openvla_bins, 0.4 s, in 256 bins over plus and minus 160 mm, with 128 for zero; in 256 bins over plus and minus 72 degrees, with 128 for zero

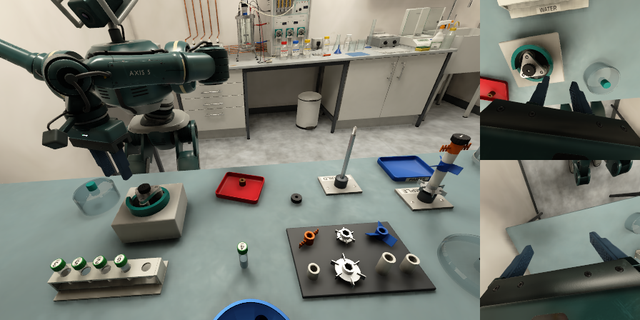R -796 -169 545, 7 82 57, 100 -7 -2, 110. L -275 27 483, 7 81 58, -95 -12 29, 40. Base. Camera 1203, -7 -82 -57

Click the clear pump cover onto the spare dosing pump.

128 128 128 128 128 128 255 62 116 153 127 117 120 94 128 128 128
